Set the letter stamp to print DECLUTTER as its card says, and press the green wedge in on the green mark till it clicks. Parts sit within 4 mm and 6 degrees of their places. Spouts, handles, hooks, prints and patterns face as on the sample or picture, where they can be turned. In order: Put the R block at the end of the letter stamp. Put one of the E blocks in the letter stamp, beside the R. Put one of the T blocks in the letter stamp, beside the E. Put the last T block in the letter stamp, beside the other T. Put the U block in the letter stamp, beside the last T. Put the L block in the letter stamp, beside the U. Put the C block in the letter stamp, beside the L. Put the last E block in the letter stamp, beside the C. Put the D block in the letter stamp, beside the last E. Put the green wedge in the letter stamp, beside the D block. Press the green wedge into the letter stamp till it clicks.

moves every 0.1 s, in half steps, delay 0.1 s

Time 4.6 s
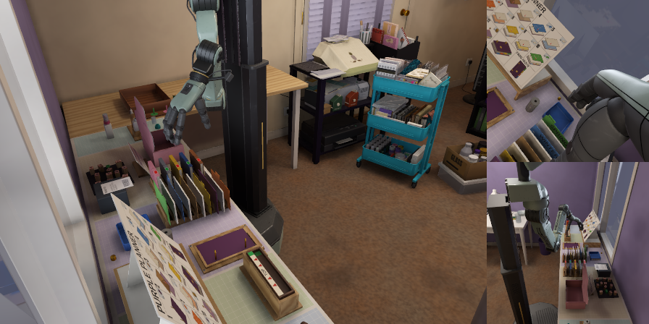C532 R448637518500600500432500426115t519487648i527625649m505626650r484626645e459641602

hold
E491500
E469499
E437498
E405497
E378496
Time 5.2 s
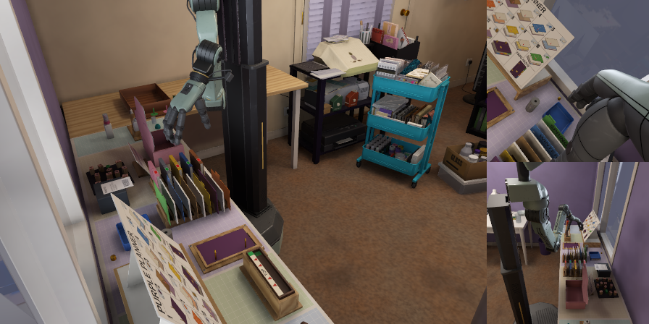C532 R448637518500600500432500426115t519487648i527625649m505626650r484626645e459641602

E361496
E357496
E367496
E388497
E419498
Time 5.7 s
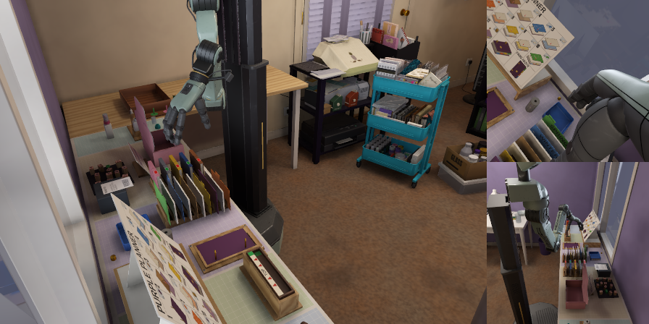C532 R448637518500600500432500426115t519487648i527625649m505626650r484626645e459641602

hold
hold
hold
hold
hold
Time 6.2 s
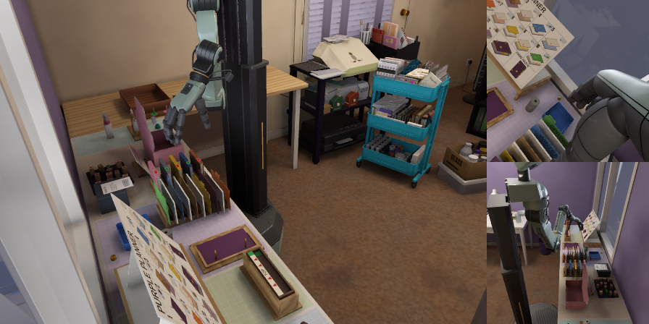C532 R448637518500600500432500426115t519487648i527625649m505626650r484626645e459641602

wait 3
B500500503
B500500509
B500500515
B500500520
B500500525
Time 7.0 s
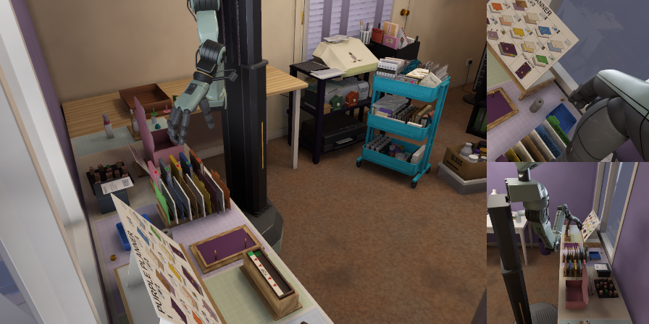C532 R453637517500600500435500424115t519487648i527625649m505626650r484626645e461641602

R502500500 B500500530
B500500534
B500500539
B500500543
B500500547
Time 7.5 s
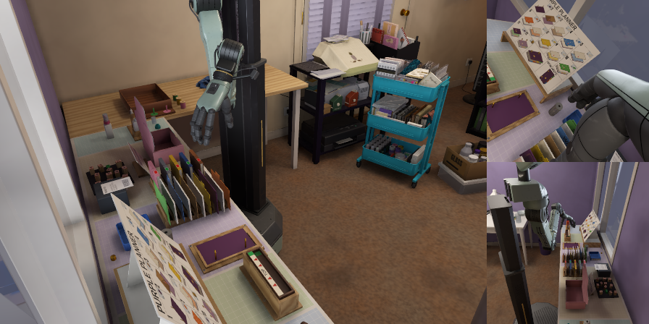C532 R472637516500600500445500417115t519487648i527625649m505626650r484626645e468641601

B500500551
R502500500 B500500555
B500500558
B500500560
B500500563
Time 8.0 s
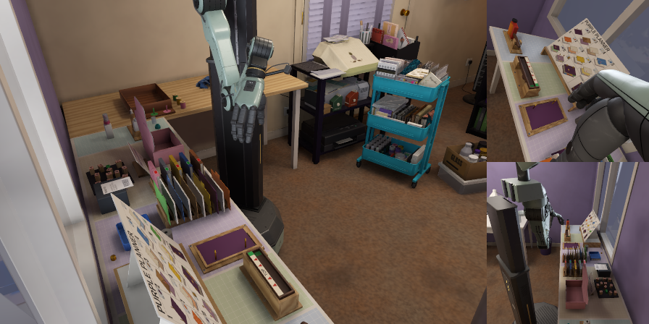C532 R503637521500600500463500407115t519487648i527625649m505626650r484626645e481641603

B500500565
B500500567
B500500568
B500500569
B500500569
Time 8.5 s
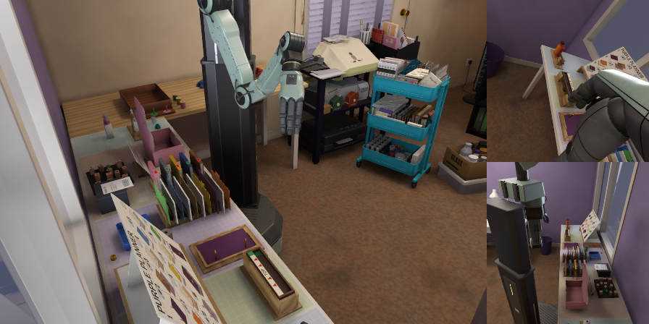C532 R539637535500600500488500401115t519487648i527625649m505626650r484626645e497641608

B500500569
B500500569
B500500568
B500500567
B500500565
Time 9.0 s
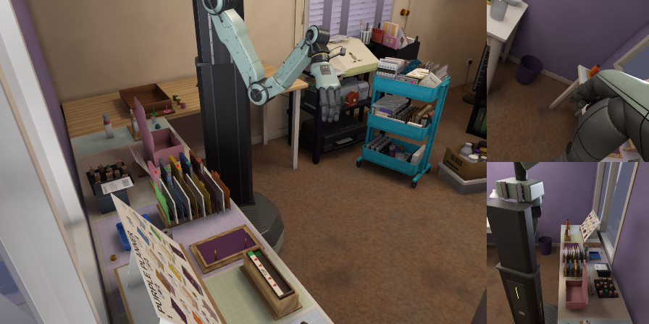C532 R571637558500600500515500401115t519487648i527625649m505626650r484626645e510641618

B500500563
B500500561
B500500558
B500500555
B500500551
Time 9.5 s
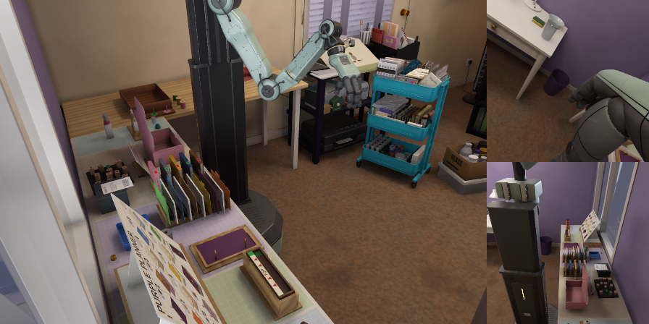C532 R593637585500600500537500407115t519487648i527625649m505626650r484626645e520641629

B500500548
B500500544
B500500539
R499500498 B500500534
B500500530
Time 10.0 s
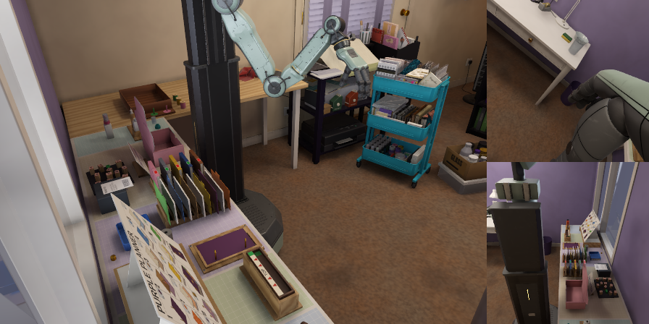C532 R605637608500600500553500415115t519487648i527625649m505626650r484626645e526641640

B500500526
B500500520
B500500515
R498498498 B500500509
B500500504
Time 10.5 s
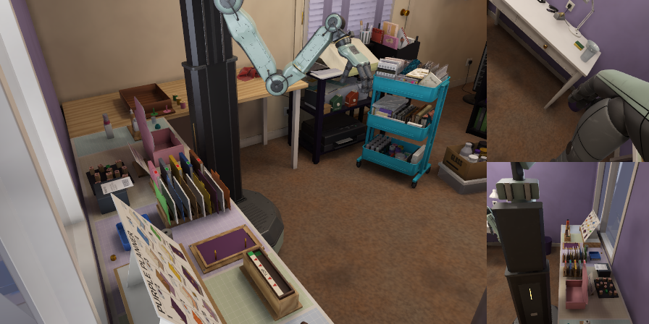C532 R609637619500600500560500420115t519487648i527625649m505626650r484626645e528641645

R500500498 B501500498
B505500492
B509500485
B513500478
R501502496 B517500471
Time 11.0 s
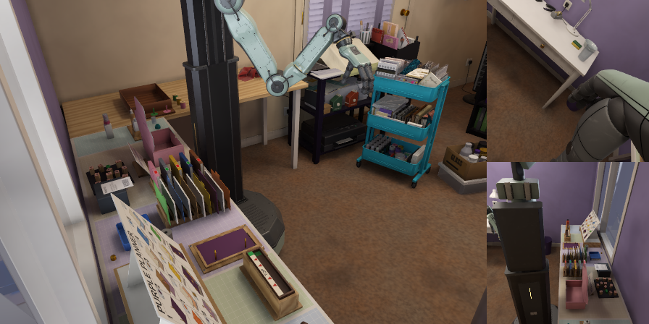C532 R609636613500600500557500418115t519487648i527625649m505626650r484626645e529641642

R499500496 B520499465
B523499460
B527499456
R499500498 B530499452
B532498446
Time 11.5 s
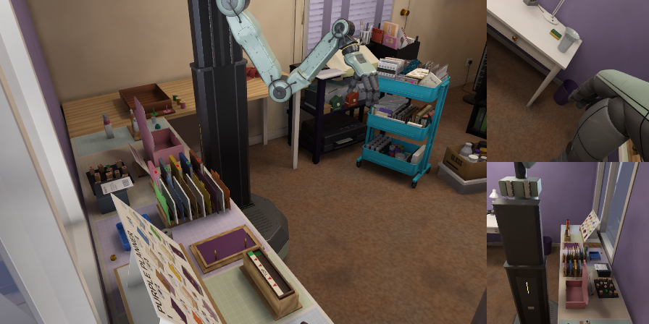C532 R606636581500600500545500410115t519487648i527625649m505626650r484626645e531641624

B534498442
B537498440
B538498438
R499500498 B539498435
B540497433
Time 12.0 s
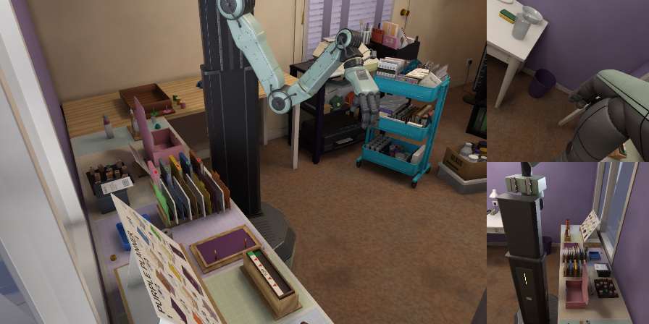C532 R593637534500600500523500403115t519487648i527625649m505626650r484626645e530641594

B541497432
B541497433
B540497435
B539497435
B538497438
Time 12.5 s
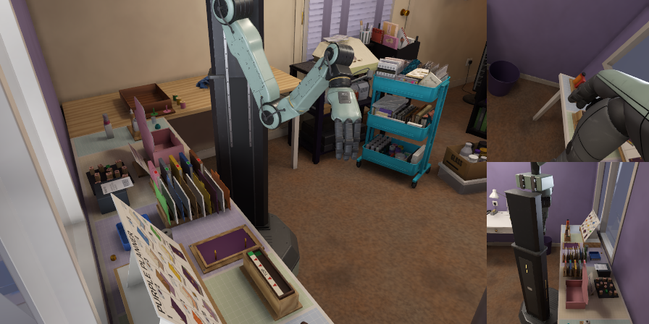C532 R566637486500600500496500400115t519487648i527625649m505626650r484626645e521641560

B537498441
B535498444
B533498445
B530498449
B527498455
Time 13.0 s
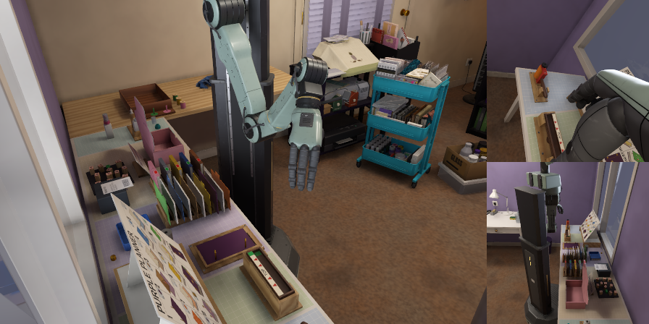C532 R533637452500600500474500403115t519487648i527625649m505626650r484626645e505641534

B524499461
B521499467
B517499472
B514499477
R503498503 B510499483
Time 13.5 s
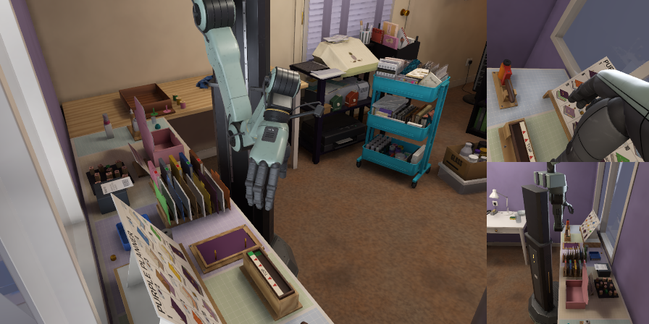C532 R510637435500600500461500408115t519487648i527625649m505626650r484626645e492641519

B506499489
hold
hold
R502500501
hold
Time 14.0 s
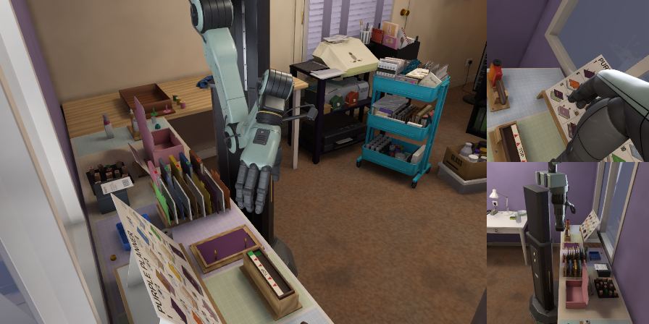C532 R506636433500600500459500409115t519487648i527625649m505626650r484626645e489641515

hold
hold
hold
hold
B500500500 E502500
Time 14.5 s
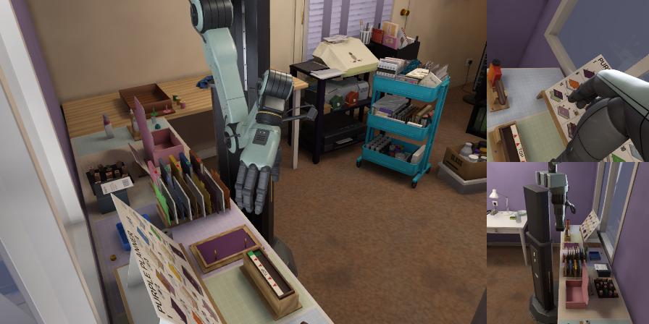C532 R506637432500600500459500409115t519487648i527625649m505626650r484626645e489641516

E520499
E550497
E583495
E604494
E607494
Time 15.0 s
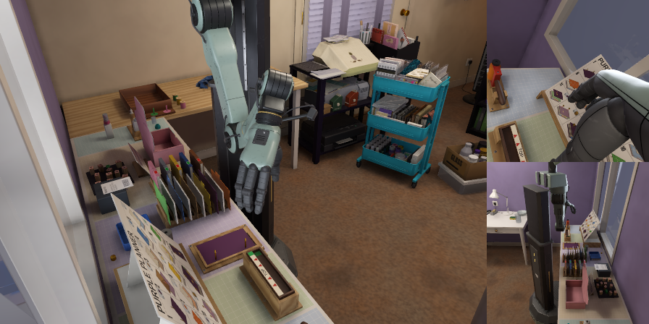C532 R506637432500600500459500409115t519487648i527625649m505626650r484626645e489641516

E591495
E559497
hold
hold
hold
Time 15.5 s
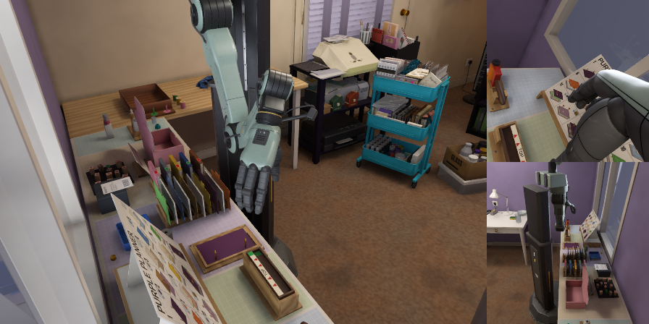C532 R506637432500600500459500409115t519487648i527625649m505626650r484626645e489641516

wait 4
Ri499500500m500494500r500499500
Ri496500500m500466495r500479501
Ri494500500m501437471r500444487
Ri494500499m502441450r502428452
Rm503466449r503451440
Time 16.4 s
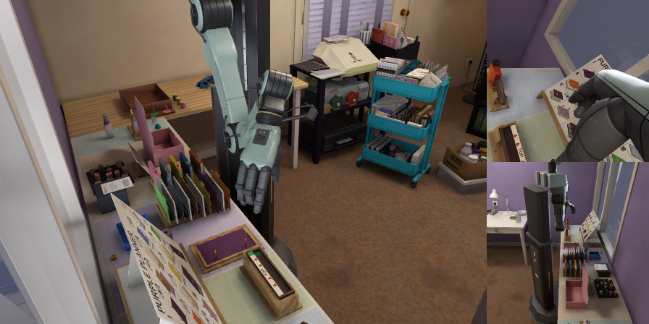C532 R506637432500600500459500409100t519487648i523625649m505587642r483598645e489641516

Rr502481455
hold
Rm500499497r500499492
Rt500501500i499500500
R494502505500502500500t500504501i500497500r500501497
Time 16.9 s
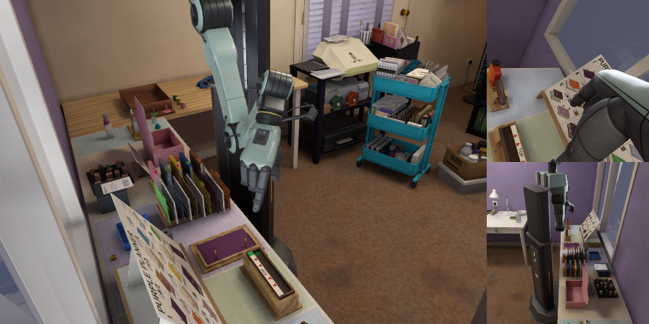C532 R506637432500600500459500409080t520487648i520620650m508553591r486548583e489641516

R484506512499504498500t500508501i500494500
R467514523496508498500t500510501i500491500
R450520533496512498500t500511500i500491499
R432528546496516498500t500510500i500490500
R417534556496520498500t500510500i500490500
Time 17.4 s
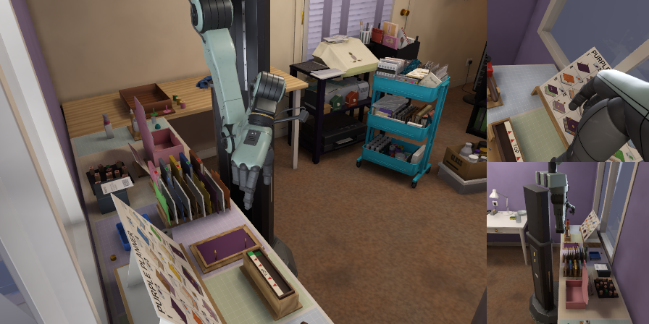C532 R499640437501600498454499411063t520499649i520609650m508552590r486548580e485645521

R408538564498524497500t500510500i500489500
R405538567498526497500t500511500i500489500
R405538570500528497500t500511500i500489500
R405536570503530498500t500510500i500490500
R408536570504532499500t500510500i500490500
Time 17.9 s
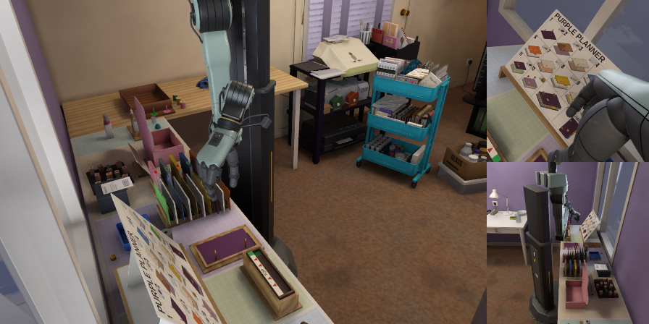C532 R474650454504600494435498424038t520515649i520592650m508552590r486549580e473652544

R408534570507534500500t500510500i500495500
R407534573507534500500t500505500i500499500
R407534576507536500500t500508499i501488498m500500498r500500499
R408532577510538500500t500499500i500498500m500501500r501500500
R410530576510538500500t500502500i500499500
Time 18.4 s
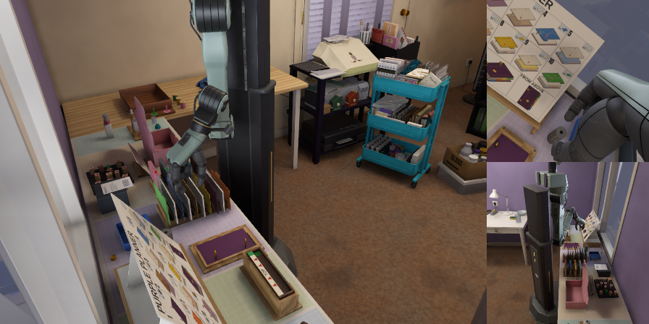C532 R448659475506600498414504449021t520528649i520582650m508552589r486549579e469654563

R410528576511540502500t501510498i501492498m500500499r500500499
R412528579511542502500t502525494i503477493m500500496r500500497
R413528581511544502500t499499500i499503500m500500501r500500501
R412526582511544504500t499491502i498512503m500500502r500500502
R413526584512544503500
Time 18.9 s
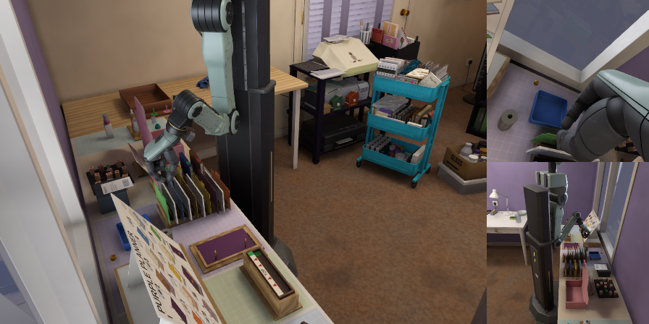C532 R424667497508600504401508485000t521544646i522567646m508553587r487548578e473653572

R414524585512546503500
R415524587511546504500
R415524587508546504500
R415524590508546504500i500501500
R416522591508546504500
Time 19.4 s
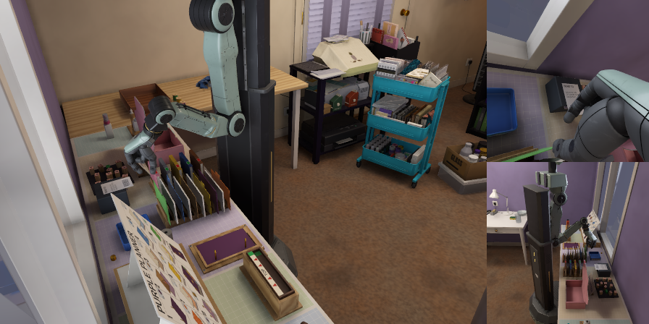C532 R401674521510599508404507528017t520530648i520581650m508553590r487549580e477653568

R419522592508544504500
R419520592506542505500
R419520592505540506500
R420522593505540506500
R420526593503540508500
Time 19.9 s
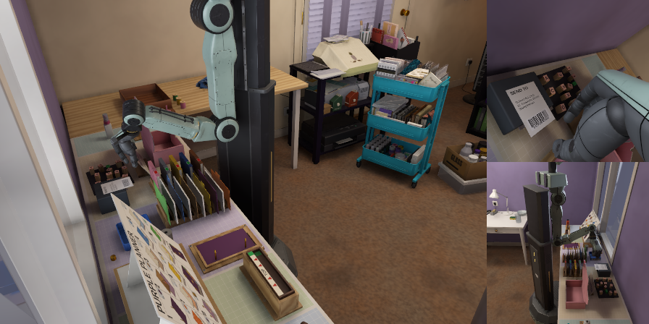C532 R379680546512599508424504565018t520530648i520582650m508553590r487549580e470654560

R422530592502540509500
R422538589498538511500
R425544587498536514500
R438544577497534512500
R451540565497528512500
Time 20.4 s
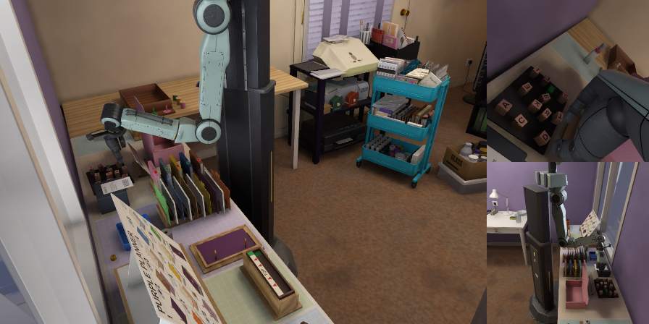C532 R358689571507600503452501588018t520530648i520582650m508553590r487549580e455653558

R465534547499520508500
R477530530500512507500
R488526514501506504500
R495522504
R497512500
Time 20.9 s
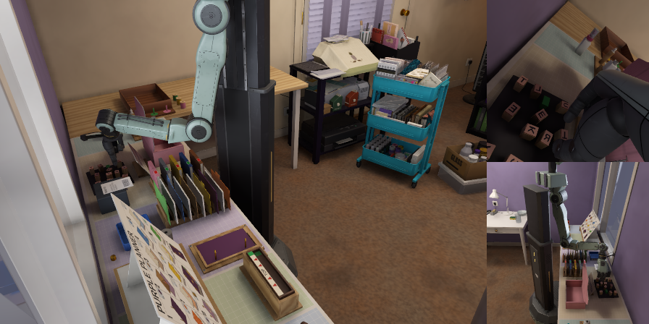C532 R350699582501600500468501595018t520530648i520582650m508553590r487549580e449652559

hold
hold
R500506500
R499516498
R499530498
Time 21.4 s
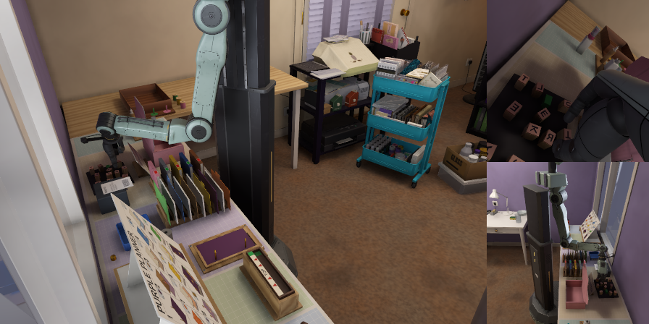C532 R349702582500600500468500595018t520530648i520582650m508553590r487549580e449652559

R497536500
R498530501
R500520500
R500510500
hold
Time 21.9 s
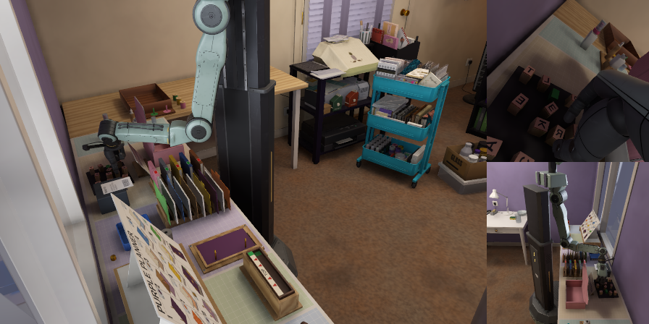C532 R349709582500600500468500595018t520530648i520582650m508553590r487549580e449652559

hold
R500506500
R500514500
R500518500
R500518500
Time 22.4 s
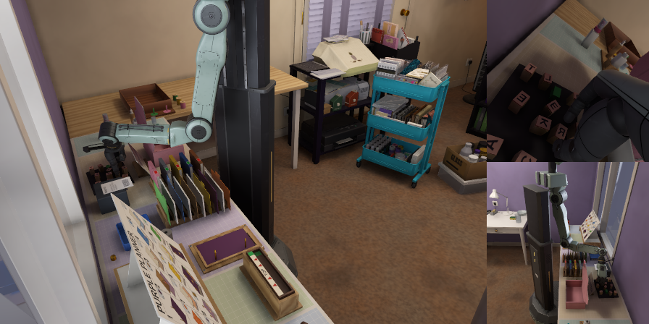C532 R349711582500600500468500595018t520530648i520582650m508553590r487549580e449652559

R500516500
R500510500
R500504500
hold
R500500500
hold
Rt500501500i500498500
Rt500505500i500495500
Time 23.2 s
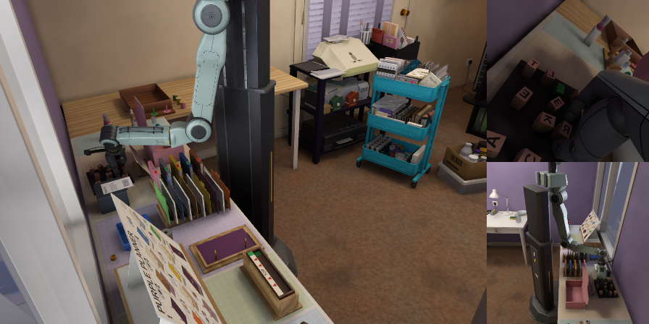C532 R349714582500600500468500595018t520530648i520582650m508553590r487549580e449652559

Rt500508500i500495500
Rt500504500i501495500
Rt500503500i501495500
Ri500496499
Rt501508497i501491497m500500497r500500497
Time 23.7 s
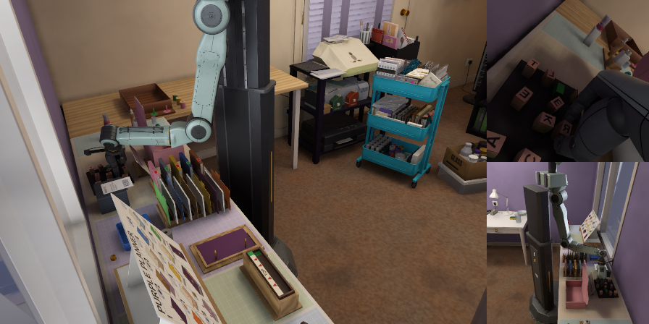C532 R349714582500600500468500595010t520536649i521576651m508553589r487549580e449652559

Rt501515495i502486495m500500496r500500496
Rt501516495i502486495
Rt501516496i502486496m500500496r500500497
Rm500500496r500500497
Rt502516496m500500496r500500497
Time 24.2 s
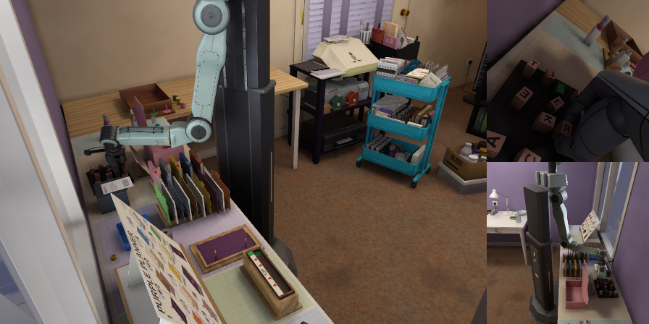C532 R349714582500600500468500595008t519537648i521575650m508553584r487549575e449652559

Rt502515496m500500496r500500497
R500498500m500500496r500501497
R500490500
R500478500m500500497r500501497
R500458500
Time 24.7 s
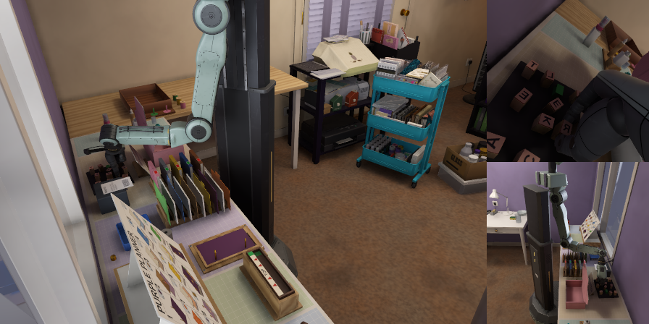C532 R349713582500600500468500595007t519538648i521575650m508553578r487550571e449652559

R500440497500498500500m500501498r500501498
R500436480501494502500
R500438457504490505500r499502499
R502436430505484506500
R508436408504478509500
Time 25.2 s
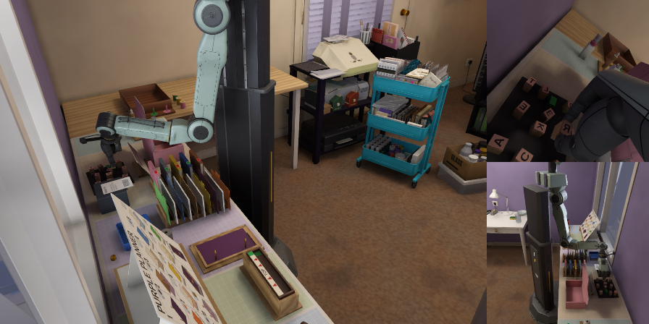C532 R349696576497600502462497593008t519538648i521575650m508554576r486552568e450652558

R519440396503476510500
R528450388498476511500
R538468388494478509500
R548484388492480506500
R559496390490480503500
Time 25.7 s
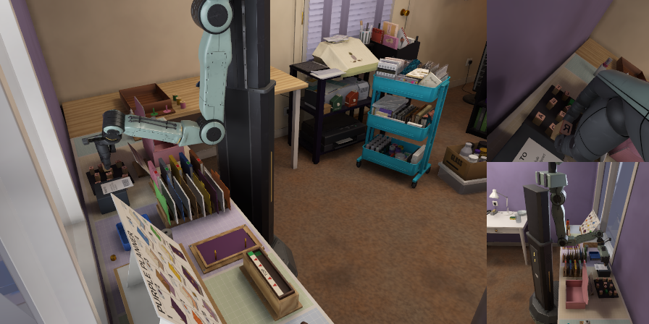C532 R356683547487599501444492583008t519538648i521575650m508554576r486552568e459653556

R563506392490478500500
R569506395492476496500
R573504397494474495500
R575502398498472494500
R579500400502472493500
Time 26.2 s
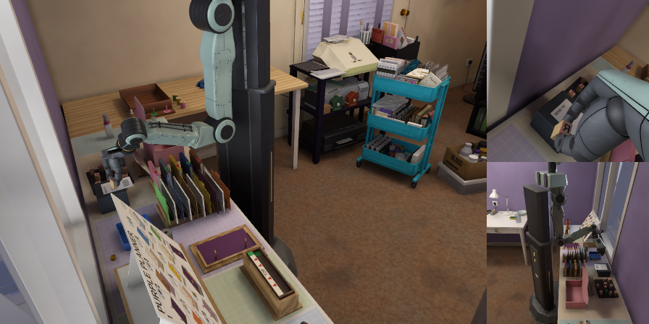C532 R376683514489599493426497567008t519538648i521575650m508554576r486552568e468654559

R585498403504472492500
R587498406504472492500
R590498410505474494500
R593496414505474496500
R597496419503474500500
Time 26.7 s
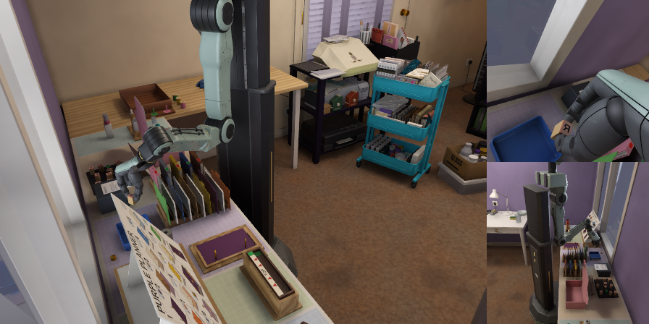C532 R398682492493600496412496548008t519538648i521575650m508554576r486552568e467654557

R598496424501474502500
R602496425498472504500
R606496427496472505500
R607496429496472505500
R605494430494470502500
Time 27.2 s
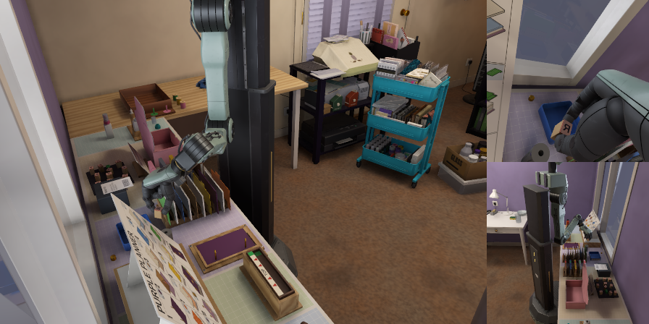C532 R426681471489599494404491525008t519538648i521575650m508554576r486552568e468654553

R605494430494470499500
R606496432495472496500
R608500431496474495500
R607502429501476494500t503514496
R606504425504476492500
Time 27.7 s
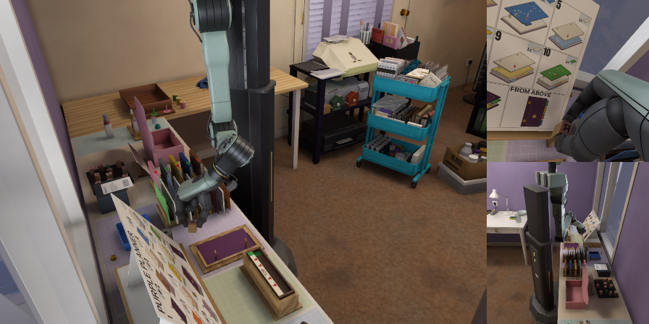C532 R455680452491599488400491499008t519538648i521575650m508554576r486552568e472653545

R606506425507478492500
R603506424510478493500
R603504424510478493500
R604504421508478497500
R604504421506476498500
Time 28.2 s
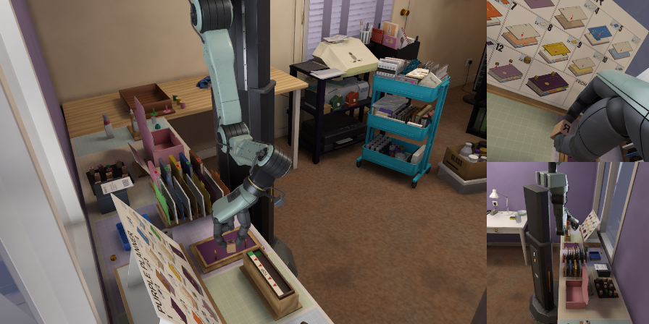C532 R484681432497600495402496479008t521537648i521575650m508554576r486552568e482647525

R604504426504476499500
R604502431503476500500
R592502443503478500500
R576504455500482500500
R553508470499488498500
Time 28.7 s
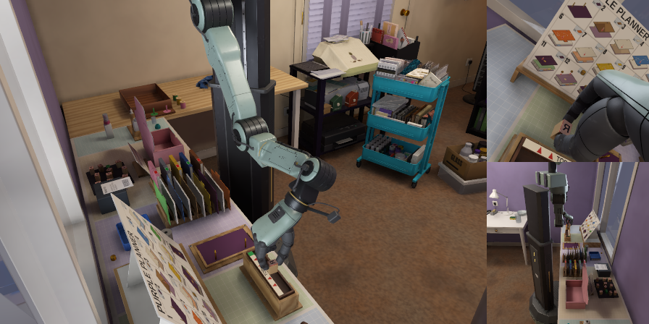C532 R511682414496600500409496459008t521537648i521575650m508554576r486552568e497635508

R530510483499492498500
R512516493
R503520498
R500514500
hold
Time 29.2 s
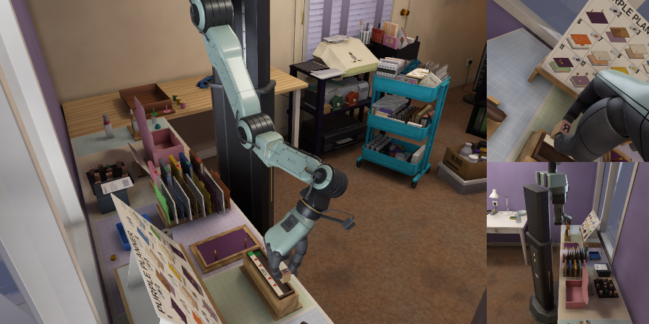C532 R517686411496600499411496454008t521537648i521575650m508554576r486552568e501631504

R500500500500500500500
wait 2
R501506502
R502512506500500497500
R503520510502500496500
R504528515502500496500
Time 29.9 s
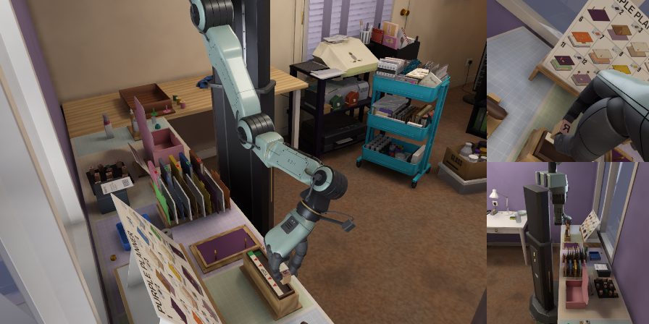C532 R517687412497600499411497454008t521537648i521575650m508554576r486552568e501632505

R504526515502500496500
R501518512
hold
hold
hold
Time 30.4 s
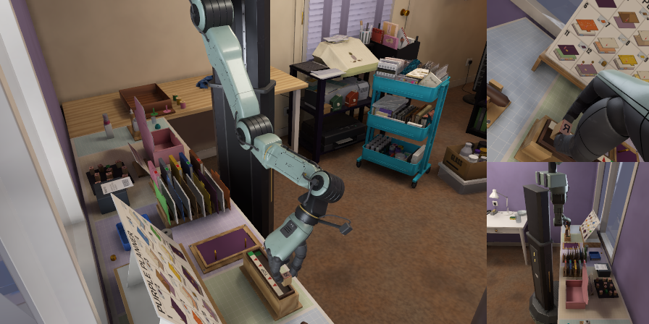C532 R518693415500600500411500454008t521537648i521575650m508554576r486552568e500633507

R500500500
hold
R499504498502498496500
R498508497504498489500
R496510498506500488500
R496510498506500491500
